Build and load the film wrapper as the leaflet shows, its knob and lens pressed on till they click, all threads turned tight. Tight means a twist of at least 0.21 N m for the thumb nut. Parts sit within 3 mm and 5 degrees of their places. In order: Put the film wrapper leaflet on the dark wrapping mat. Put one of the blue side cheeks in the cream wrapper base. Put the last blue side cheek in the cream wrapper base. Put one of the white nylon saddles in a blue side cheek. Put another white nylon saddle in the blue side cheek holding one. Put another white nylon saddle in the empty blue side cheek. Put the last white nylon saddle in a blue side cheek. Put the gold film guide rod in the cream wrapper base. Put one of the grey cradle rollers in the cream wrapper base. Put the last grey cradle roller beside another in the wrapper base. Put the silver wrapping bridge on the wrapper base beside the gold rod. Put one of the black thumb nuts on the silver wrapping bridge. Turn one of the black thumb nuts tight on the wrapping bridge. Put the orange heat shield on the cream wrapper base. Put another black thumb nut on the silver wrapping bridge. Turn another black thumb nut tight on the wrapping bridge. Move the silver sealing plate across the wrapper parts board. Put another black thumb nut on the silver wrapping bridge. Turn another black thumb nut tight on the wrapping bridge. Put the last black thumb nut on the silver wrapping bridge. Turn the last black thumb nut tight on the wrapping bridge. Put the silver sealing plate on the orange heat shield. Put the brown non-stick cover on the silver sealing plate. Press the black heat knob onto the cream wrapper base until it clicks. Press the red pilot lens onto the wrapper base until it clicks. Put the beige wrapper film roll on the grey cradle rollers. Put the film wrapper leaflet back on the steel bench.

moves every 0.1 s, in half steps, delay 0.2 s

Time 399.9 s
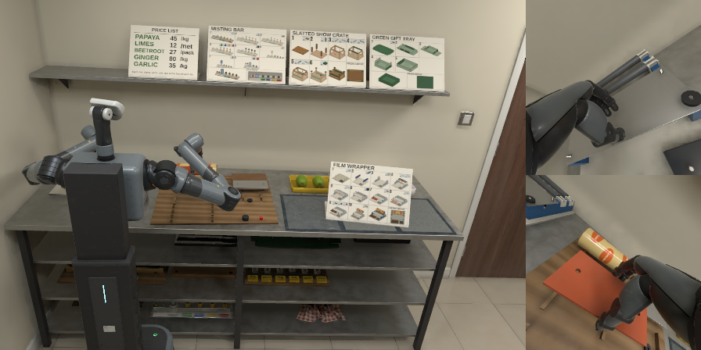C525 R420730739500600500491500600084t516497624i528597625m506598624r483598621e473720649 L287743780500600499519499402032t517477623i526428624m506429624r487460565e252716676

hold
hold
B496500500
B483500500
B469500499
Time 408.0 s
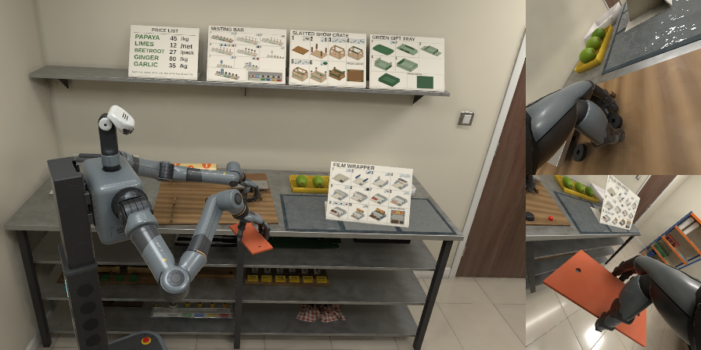C525 R499730594500600500586500551084t517496624i528597625m506597625r483597622e442720507 L497773745500600501419501442033t516478623i526428624m506430624r487460567e391718701

Ri500481501r499495500 Lt500496500i500504500m500505500
Ri500481501r499495500 Lt501495500i500504500m500505500
Ri500481501r499494501 Lt501500500i500504500m500499500
Ri500481501r499494501 Li500504500m500499500
Ri500481502r499494501 Li500504500
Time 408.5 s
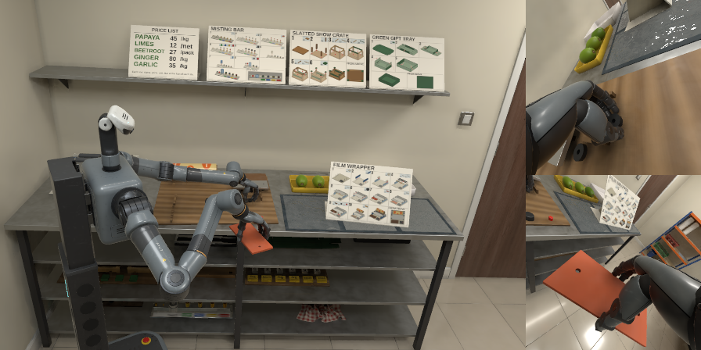C525 R499730594500600500586500551084t517496624i528597625m506597625r483597621e442720507 L497773745500600501419501442025t516476624i525434624m506435625r487460567e391718701

Ri500481502r499495501 Lt500496500i500501500m500501500
Ri500481502r499495501 Lt501483496i500505498m500508497r500500498
Ri500481501r499495501 L498502500t503471491i499511496m500513495r500500497
Ri500481501r499495500 Lt504465487i499515494m500516493
Ri500481501r499495500 Lt504468488r500500497
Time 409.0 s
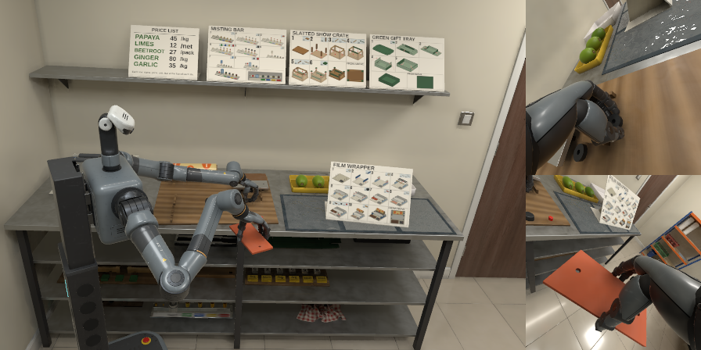C525 R499730594500600500586500551084t517496624i528597625m506597625r483598622e442720507 L497773745500600501419501442022t516475624i525437625m506435625r487460566e391718701

Ri500481501r499495500 Lt504468487i499516494m500517492r500500497
Ri500481502r499494501
Ri500481502r499494501 Lr500500497
Ri500481502r499494501
Ri500481501r499495501 L500488500
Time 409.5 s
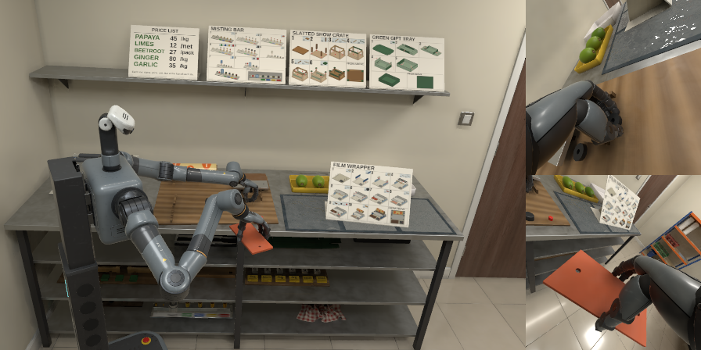C525 R499730594500600500586500551084t517496624i528597625m506597625r483597621e442720507 L497773745500600501419501442019t517472623i525438624m506436624r487460561e391718702

Ri500481501r499495501 L500470500r500499497
Ri500481501r499495501 L502442500
Ri500481501r499495500 L500420500e491474523
Ri500481502r499495500 L483404502500494500500e476474533
Ri500481502r499495500 L460400503500488502500r500499499e458480540
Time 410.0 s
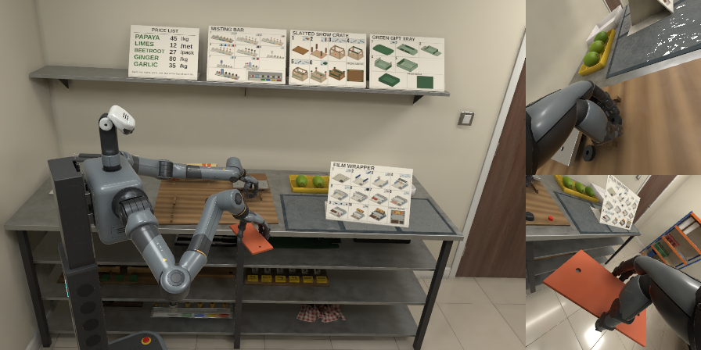C525 R499730594500600500586500551084t517496624i528597625m506597625r483598622e442720507 L497765745501600501419501442019t517472623i525438624m506436624r487459557e390716703

Ri500481502m499490500r499494501 L424424507500480502500
Ri500481501r499494501 L393456510500470500500
Ri500481501r499494501 L374484514500466502500
Ri500481501r499495501 L372496514498464502500
Ri500481501r499495501 L372500514498464502500
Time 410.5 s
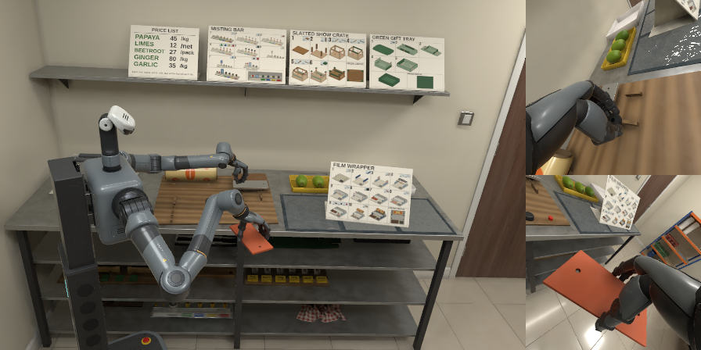C525 R499730594500600500586500551084t517496624i528597625m506597625r483597622e442720507 L479746747501600502431502428019t517472623i525438624m506436624r486458556e375715714

Ri500481501r499495501 L372502512500464502500e398506514
Ri500481502m499490500r499495500 L370502511500464502500
Ri500481502m499490500r499495500 L370500513500462502500
Ri500481502m499490500r499495500 L370500513498462502500
Ri500481501m499489500r499494501 L370500513498464502500
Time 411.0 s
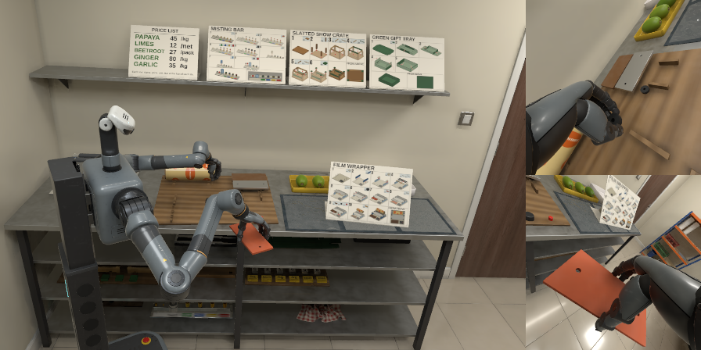C525 R499730594500600500586500551084t517496624i528597625m506597625r483598622e442721507 L444745751501600502458502409019t517472623i525438624m506436624r486458556e346718719

Ri500481501m499489500r499494501 L370502513499464504500
Ri500481501m499490500r499494501 L370502513499462504500
Ri500481501r499495501 L370500513500462502500
Ri500481501r499495501 L370500513500464502500
Ri500481502m499490500r499495501 L370500513500464502500e420492457
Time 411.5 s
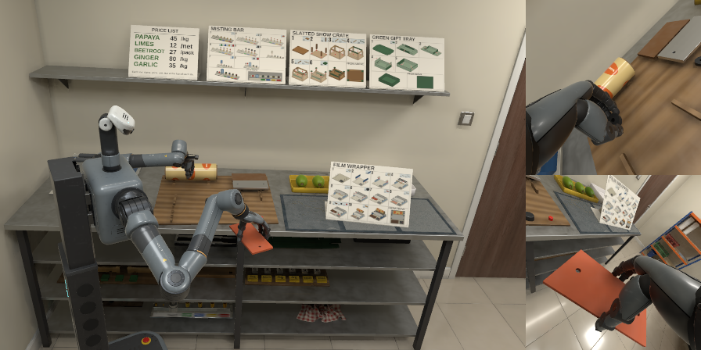C525 R499730594500600500586500551084t517496624i528597625m506597625r483597622e442721507 L409745755500600501491501400019t517472623i525438624m506436624r486458556e320716716

Ri500481502m499490500r499495500 L372500514500462502500
Ri500481502m499490500r499495500 L372502514500462502500
Ri500481501r499495500 L369502515500462502500
Ri500481501m499489500r499494501 L367502515500462502500
Ri500481501m499489500r499494501 L369500515500464502500e452510440
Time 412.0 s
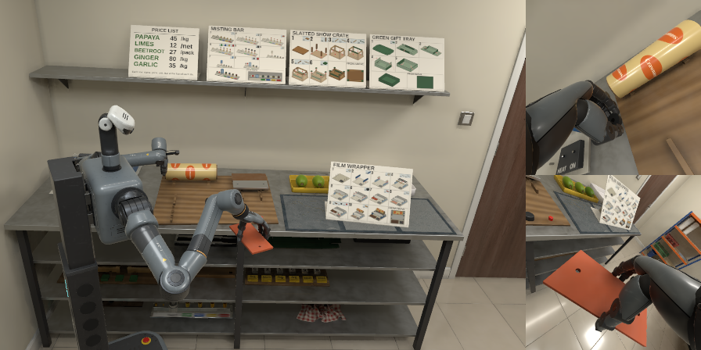C525 R499730594500600500586500551084t517496624i528597625m506597625r483598621e442720507 L375745759500600501525501403019t517472623i525438624m506436624r486458556e299716703

Ri500481501r499494501 L368500513500464502500e458506443
Ri500481501r499495501 L368500513500462502500t503469488e463506444
Ri500481502m499490500r499495501 L367502515500462502500e471506448
Ri500481502m499490500r499495501 L369502515500462502500e474504453
Ri500481502m499490500r499495500 L368502513500462502500e479504458
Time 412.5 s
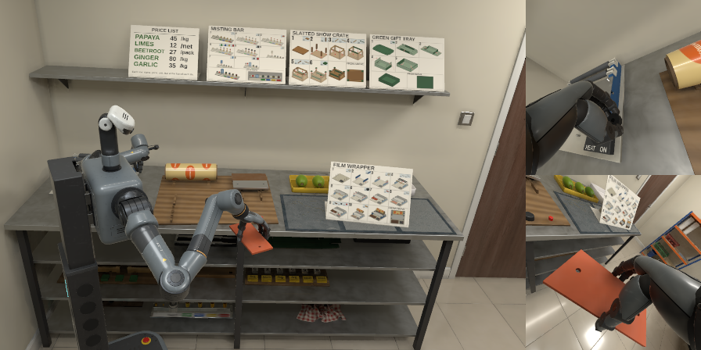C525 R499730594500600500586500551084t517496624i528597625m506597625r483598622e442720507 L340745764500600500556500417019t517472623i525438624m506436624r486458556e286720687

Ri500481501r499495500 L370500513500462502500e483502465
Ri500481501r499495500 L370500513500464502500e486498472
Ri500481501r499494501 L370500513502464500500e488496479
Ri500481501r499494501 L370500513502462500500e491494486
Ri500481501r499494501 L370500513500462502500e493492494
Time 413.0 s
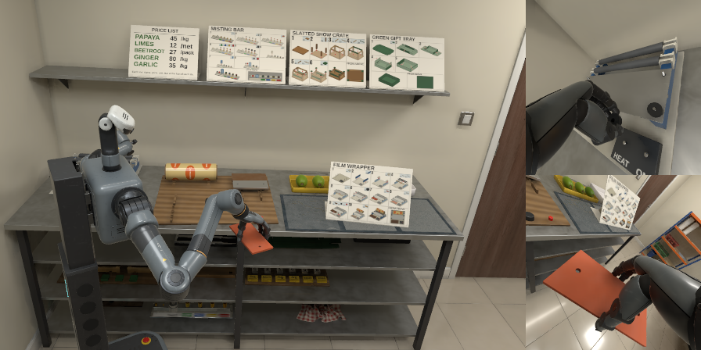C525 R499730594500600500586500551084t517496624i528597625m506597625r483598621e442720507 L305745768500600500580500440019t517472623i525438624m506436624r486458556e281720677

Ri500481502m499490500r499495501 L372500514500464502500e495490503
Ri500481502m499490500r499495501 L372500514502464502500e496486509
Ri500481502m499490500r499495501 L372500514502464502500e498482516
Ri500481501r499495501 L372498514502464500500e502480525
Ri500481501r499495500 L374498514502464500500e505476534
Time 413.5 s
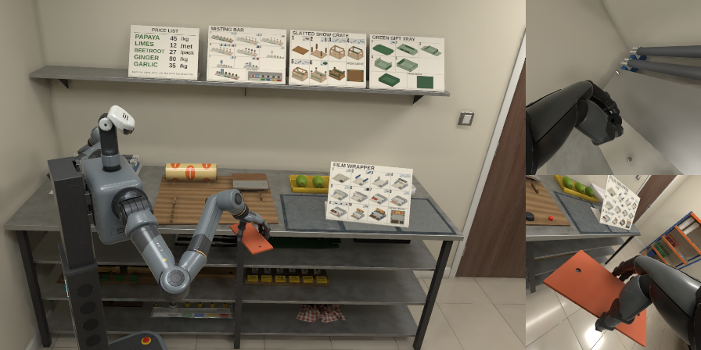C525 R499730594500600500586500551084t517497624i528597625m506597625r483598622e442720507 L270745772500600500596500471019t517472623i525438624m506436624r486458556e279718676

Ri500481501r499495500 L376500513502466502500e507470543
Ri500481501r499495500 L393504512502470502500
Ri500481501r499494501 L414510509502476502500
Ri500481502m499490500r499494501 L443518506502484502500
Ri500481502m499490500r499494501 L475524502502492502500
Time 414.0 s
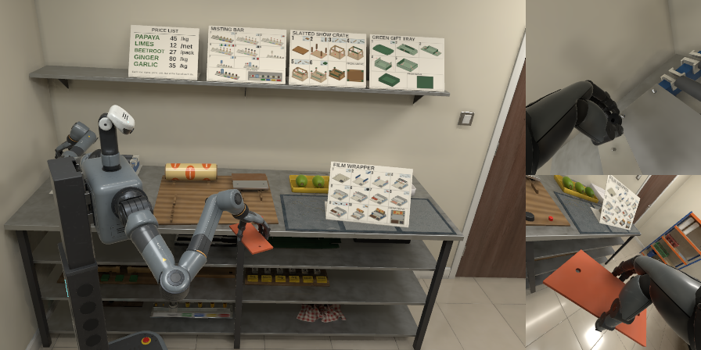C525 R499730594500600500586500551084t517496624i528597625m506597625r483598621e442720507 L239746775501600500600499501019t517472623i525438624m506436624r486458556e281711686

Ri500481502m499490500r499495501 L494520501
Ri500481501r499495501
Ri500481501r499495501
Ri500481501r499495501 L500500500
Ri500481501r499495500
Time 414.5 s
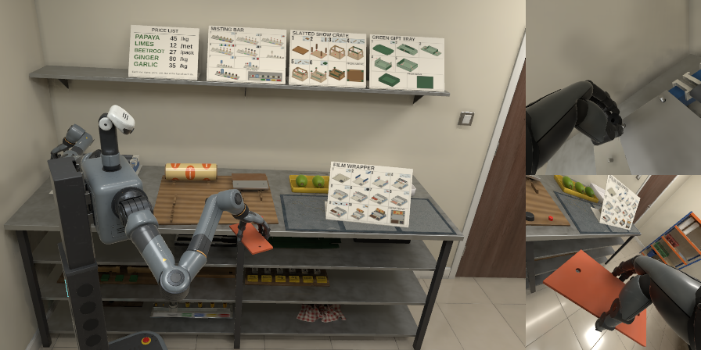C525 R499730594500600500586500551084t517496624i528597625m506597625r483598622e442720507 L234750776500600500600500507019t517472623i525438624m506436624r486458556e284710690

Ri500481501r499496500
Ri500481502m499490500r499496500
Ri500481502m499490500r499495501
Ri500481502m499490500r499494501
Rt501534500i500481501r499494501 E509500
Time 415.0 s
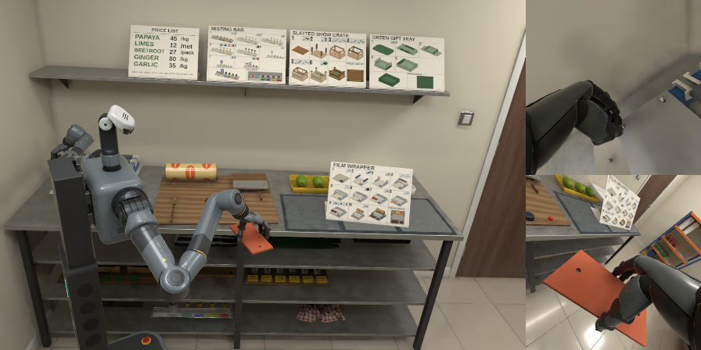C525 R499730594500600500586500551084t517497624i528597625m506598625r483598622e442720507 L234750776500600500600500507019t517472623i525438624m506436624r486458556e284710690

Ri500481501r499495501 E531500
Ri500481501r499495501 E563500
Ri500481501r499495501 E595500
Ri500481502m499489500r499495500 E623500
Ri500481502m499489500r499495500 E642500
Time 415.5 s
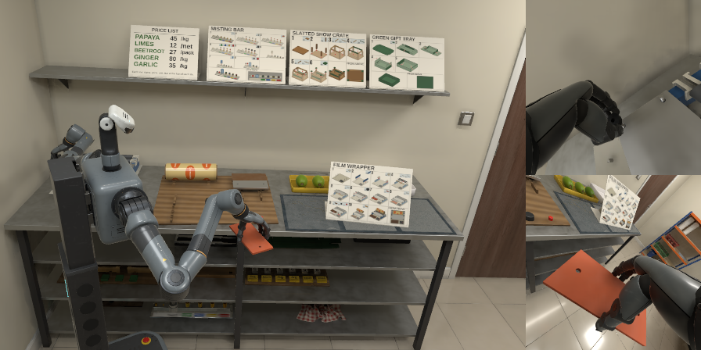C525 R499730594500600500586500551084t516497624i528597625m506598625r483598622e442720507 L234750776500600500600500507019t517472623i525438624m506436624r486458556e284710690

Ri500481502m499489500r499495500 E651500
Rt502534500i500481501m499489499r499494501 E649500
Ri500481501m499489499r499494501 E636500
Rt503534500i500481501m499490499r499494501 E614500
Ri501481501m499490500r499495501 E583500
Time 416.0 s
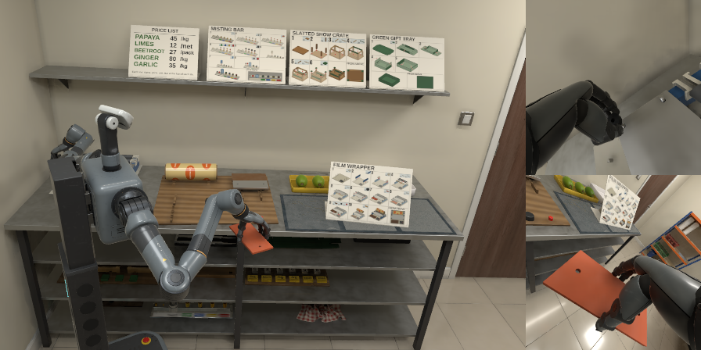C525 R499730594500600500586500551084t516496624i528597625m506597625r483598622e442720507 L234750776500600500600500507019t517472623i525438624m506436624r486458556e284710690

Ri501481501m499490500r499495501 E548500
Ri500481501m499490500r499495501
Ri500481501m499490500r499495501
Ri500481501m499490500r499495500
Ri500481501m499490500r498495500
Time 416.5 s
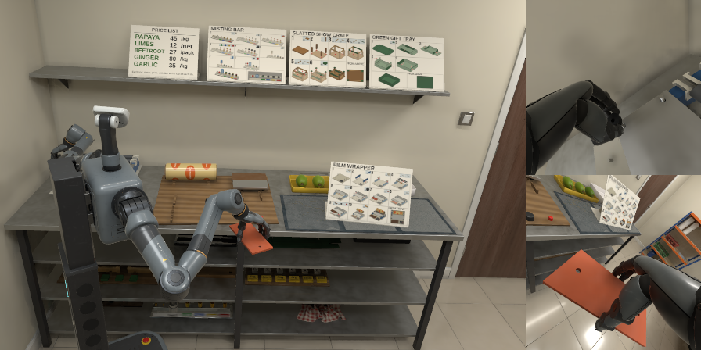C525 R499730594500600500586500551084t517496624i528597625m506597625r483598622e442720507 L234750776500600500600500507019t517472623i525438624m506436624r486458556e284710690

Ri500481501m499490500r498495500
Ri501481501m499490500r499494501
Ri501481501m499490500r499494501 L500502500
Ri501481501m499490500r499494501 L500508500
Ri501481502m499490500r499495501 L500514500500500502500
Ri501481502m499490500r499495501 L500514498
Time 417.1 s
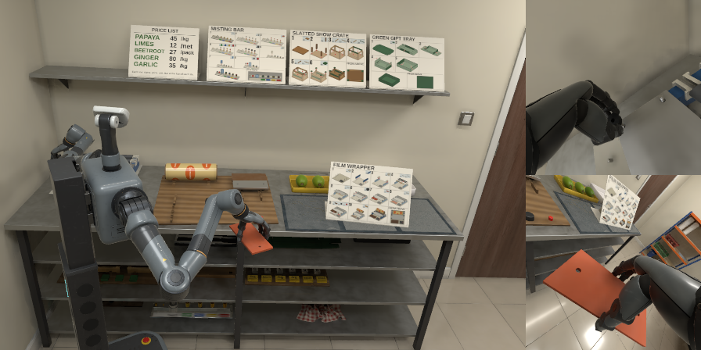C525 R499730594500600500586500551084t517496624i528597625m506597625r483597622e442720507 L234751776500600500600500507019t517472623i525438624m506436624r486458556e284710690

Ri501481502m499490500r499495501 L500512498
Ri501481501m499489500r498495501 L500510500
Ri501481501m499489500r498495501 L500508500
Ri501481501m499489500r498495500
Ri501481501m499489500r498496500 L502502500
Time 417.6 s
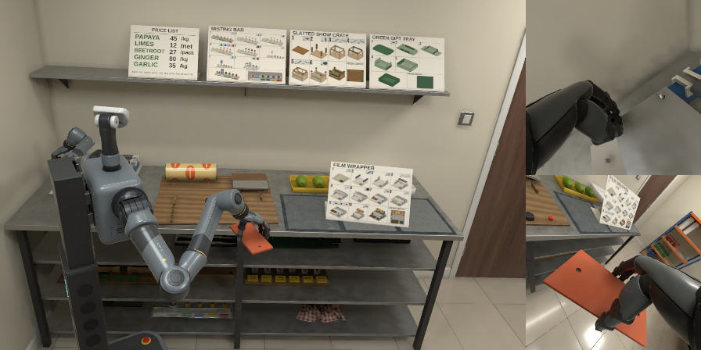C525 R499730594500600500586500551084t517497624i528597625m506597625r483598622e442720507 L234754776499600500600501507019t517472623i525438624m506436624r486458556e284712689

Ri501481501m499490500r498496500
Ri501481501m499490500r499494501 L500500500
Ri501481502m499489500r499494501
Ri501481502m499489500r499494501 L500508500
Ri501481502m499489500r499495501 L500512500500506500500
Rt501534500i501481501m499489500r498495501 L500510500500532500500
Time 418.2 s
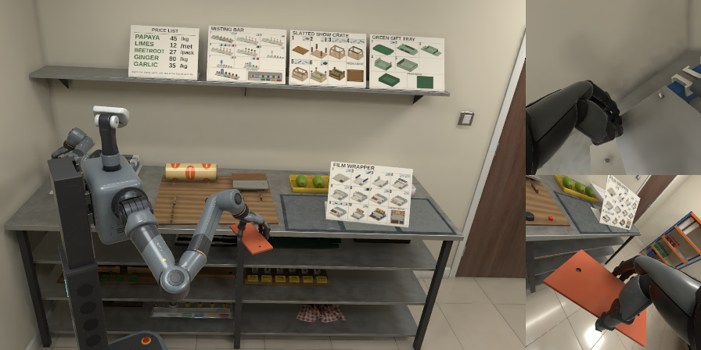C525 R499730594500600500586500551084t517497624i528597625m506597625r483598622e442720507 L234754776499600500600501507019t517472623i525438624m506436624r486458556e284712689

Ri501481501m499489500r498495501 L502504500500558500500e466504440
Ri501481501m499489500r498495500 L502502498500568498500
Ri501481501m499489500r498495500 L502502498500570498500
Ri501481501m499489500r498495500 L504502498500570500500
Ri501481501m499489500r499494501 L504502498500570500500e488510457
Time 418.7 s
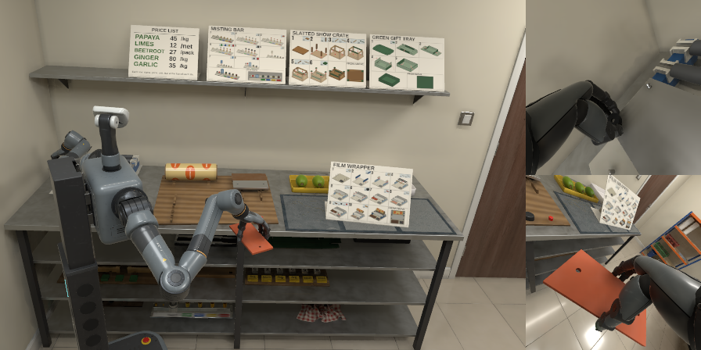C525 R499730594500600500586500551084t516497624i528597625m506597625r483598622e442720507 L234756776499600500596501472019t517472623i525438624m506435624r486458556e279713680

Ri501481502m499489501r499494501 L504502498500570498500
Rt502534500i501481502m499489500r499494501 L504502498500564498500e497508476
Ri501481502m499489500r499494501 L502502498502538500500
Ri501481502m499489500r498494501
Ri501481501m499489500r498494501
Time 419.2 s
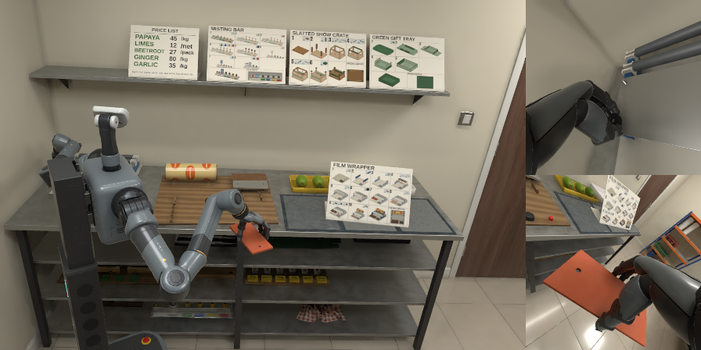C525 R499730594500600500586500551084t516497624i528597625m506598625r483598621e442720507 L234756776500600501560501420019t516472623i525438624m506435624r486458556e275714669

Ri501481501m499489500r498495501
Ri501481501m499489500r498495501 Lt502478493i499511497m500513495
Ri501481502m499489500r498495501 L502502498498500498500t500493499i500503499m500504499
Ri501481502m499489500r498495501 Lt500501500i500499500m500499500
Ri501481502m499489500r498495500 L502502500t500501500i500499500m500499500
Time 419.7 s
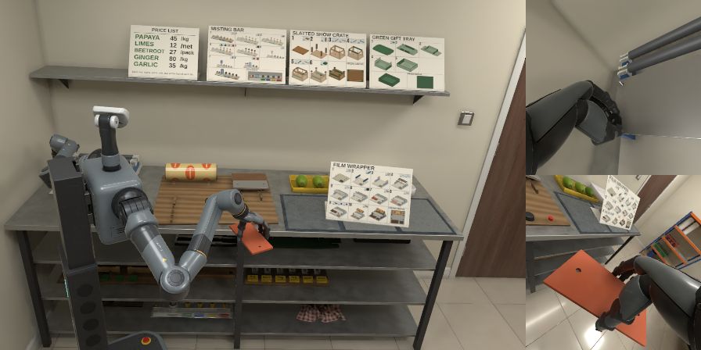C525 R499730594500600500586500551084t516497624i528597625m506598625r483598622e442720507 L234756776499600502556502417019t516472623i525438624m506435624r486458556e275715669

Ri501480501m499489500r498495500 Lt500502500i500499500m500499500
Ri501480501m499489500r498495500 Lt500502500i500498500m500498500
Ri501481501m499489500r498494501 Lt500506500i501494500m500495500r500501502
Ri501481501m499489500r498494501 Lt500507500i501491500m500491499r500501505
Ri501481502m499489500r498494501 Lm500493499r500502508
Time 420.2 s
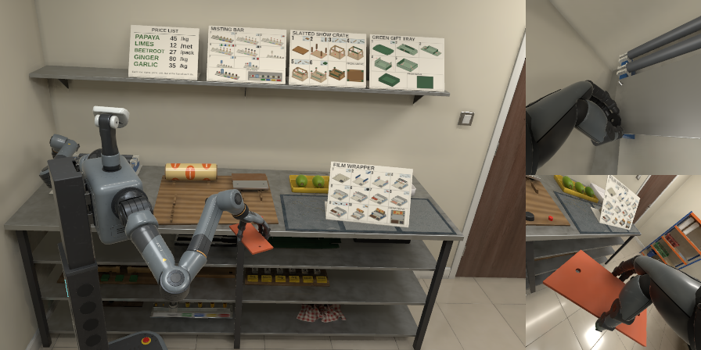C525 R499730594500600500586500551084t516497624i528597625m506597625r483598621e442720507 L235756776500600501556501417025t516475623i525434624m506432625r486458556e275715669

Ri501481502m499489500r498495501 Lt501503500m500497500
Ri501481502m499489500r498495501 Lr500501505
Ri501481501m499489500r498495501 Lr500500503
Ri501481501m499489500r498495501
Rt503534500i501481501m499489500r498495501
